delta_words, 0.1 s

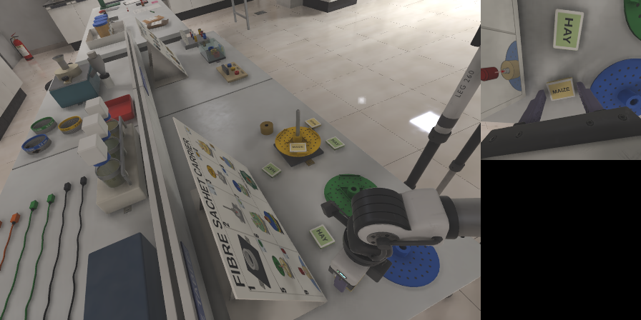R 144 543 181, -1 100 1, 77 0 64, 61. Base. Camera 563, -11 70 71, 99 16 0

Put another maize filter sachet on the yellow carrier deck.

R down 5 B500500500
